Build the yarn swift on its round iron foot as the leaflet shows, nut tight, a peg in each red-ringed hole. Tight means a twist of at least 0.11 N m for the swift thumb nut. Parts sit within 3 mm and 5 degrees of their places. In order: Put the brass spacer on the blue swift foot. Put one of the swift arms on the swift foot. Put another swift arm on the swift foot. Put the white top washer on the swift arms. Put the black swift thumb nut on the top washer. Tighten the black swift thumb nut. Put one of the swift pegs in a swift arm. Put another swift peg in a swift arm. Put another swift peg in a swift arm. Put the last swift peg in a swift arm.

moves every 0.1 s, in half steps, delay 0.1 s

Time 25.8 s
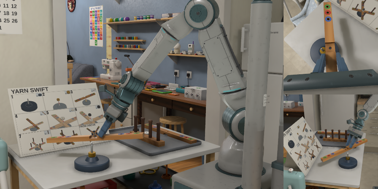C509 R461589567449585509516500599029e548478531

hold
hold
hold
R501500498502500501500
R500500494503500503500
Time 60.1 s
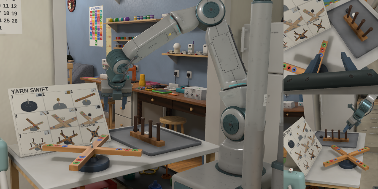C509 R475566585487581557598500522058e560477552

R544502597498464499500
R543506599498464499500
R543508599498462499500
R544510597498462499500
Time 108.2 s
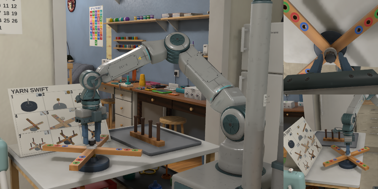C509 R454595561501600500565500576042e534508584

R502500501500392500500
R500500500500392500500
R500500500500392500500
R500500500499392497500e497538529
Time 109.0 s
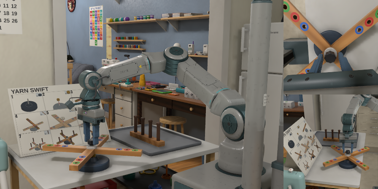C509 R454595561500600500424500565042e533521595

R500500500500392500500e497536518
R500500500501392498500
R500500500501392498500
R500500500501392498500
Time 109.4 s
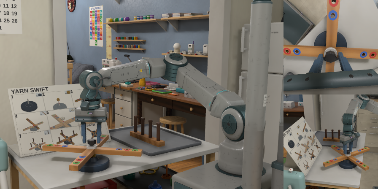C509 R454595561500600501400500493042e533528599

R502500501498392499500e496536516
R500500500498392499500
R500500500500402500500
R500500500503440499500
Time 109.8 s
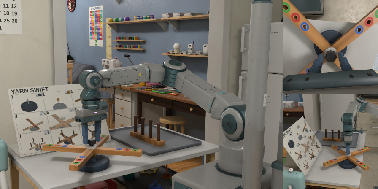C509 R454595561500600500435500424042e532534602

R500500500500478500500
hold
R500500500500500500500
R500500500500500500482
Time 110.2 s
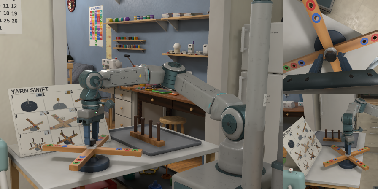C509 R454595561500600500457500410042e532535602

R500500500
hold
hold
R500500500500512500500
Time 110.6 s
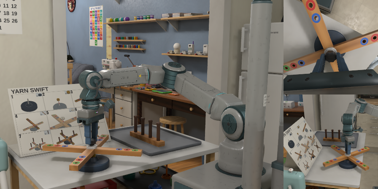C509 R454595561500600500457500409030e532535602

R500500500500550500492
R500500500500590500500e501480492
R500500500500610500500
R500500500500612500500
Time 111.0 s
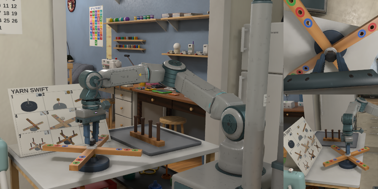C509 R454595561500600500430500429030e532533601

R500500500500612500500e503472488
R500500500500614500500
R500500500500614500500
R498500499502614501500
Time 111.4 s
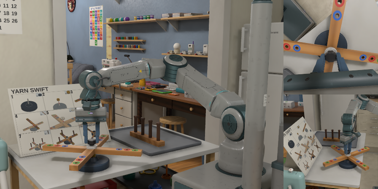C509 R454595561501600500400501503030e533527599

R498500499502614501500e503470482
R498500499500614500500
R498500499499612502500
R498500499501612503500
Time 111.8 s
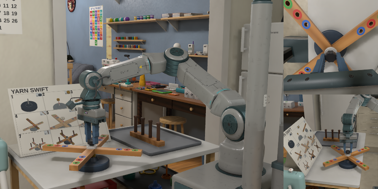C509 R454595561501600500434501576030e534520595

R497500501502614501500
R497500501502614501500
R497500501502612501500e499470474
R497500501502612501500
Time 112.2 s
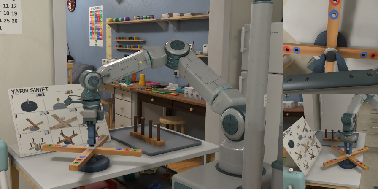C509 R454595561501600499511500599030e534512589

R497500501502614501500
R497500503502610501500
R497500503502590501500
R499500504502572501500
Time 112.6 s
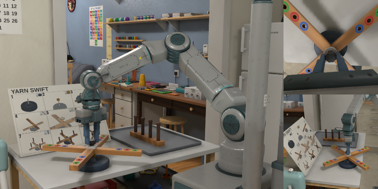C509 R454595561500600499579500561030e534506583

R499500504502564501500
R499500504502562501500
R499500504502562501500
R499500504503562499500
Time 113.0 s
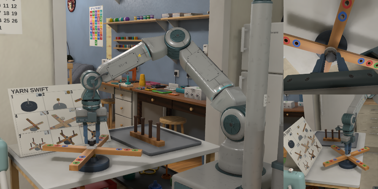C509 R454595560500600499599500516030e534502578

R499500504502564501500
R500500504502558501500
R500500504500536500500
hold
